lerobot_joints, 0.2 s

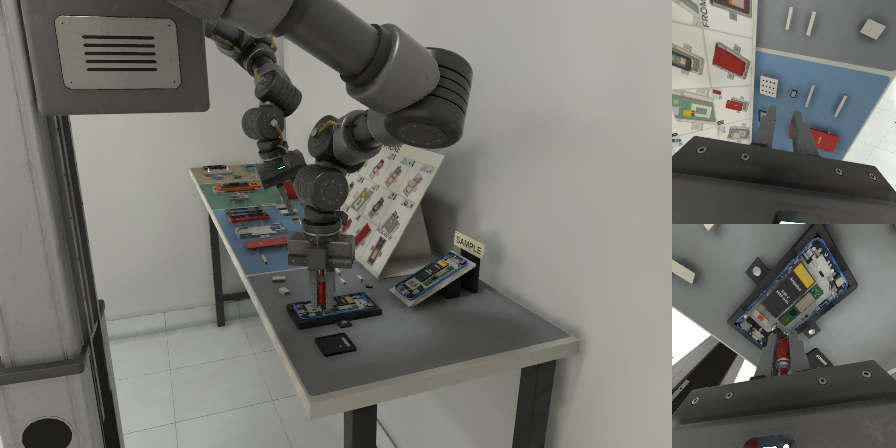R joints 64 -7 -114 94 -71 -27 -52, 313 18 41, 0 0 -100, 90 -44 0, 15. L joints 74 58 -122 136 -55 -57 -114, 338 348 133, 35 5 -94, -94 1 -35, 22. Torso joints 937. Base. Camera 106 -773 430, 27 92 -29, 96 -28 0
{"right_j1.pos": 64.3, "right_j2.pos": -6.7, "right_j3.pos": -114.3, "right_j4.pos": 94.5, "right_j5.pos": -71.1, "right_j6.pos": -27.2, "right_j7.pos": -51.9, "right_grip.pos": 13, "left_j1.pos": 74.3, "left_j2.pos": 58.0, "left_j3.pos": -121.5, "left_j4.pos": 136.2, "left_j5.pos": -54.8, "left_j6.pos": -57.2, "left_j7.pos": -114.2, "left_grip.pos": 20, "t1.pos": 937.2, "forward.pos": 0.0, "left.pos": 0.0, "turn_left.pos": 0.0}

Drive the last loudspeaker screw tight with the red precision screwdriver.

{"right_j1.pos": 63.8, "right_j2.pos": -6.5, "right_j3.pos": -113.9, "right_j4.pos": 94.4, "right_j5.pos": -71.7, "right_j6.pos": -28.0, "right_j7.pos": -19.1, "right_grip.pos": 0, "left_j1.pos": 74.5, "left_j2.pos": 58.0, "left_j3.pos": -121.6, "left_j4.pos": 136.3, "left_j5.pos": -55.1, "left_j6.pos": -57.0, "left_j7.pos": -113.9, "left_grip.pos": 20, "t1.pos": 936.0, "forward.pos": 0.0, "left.pos": 0.0, "turn_left.pos": 0.0}
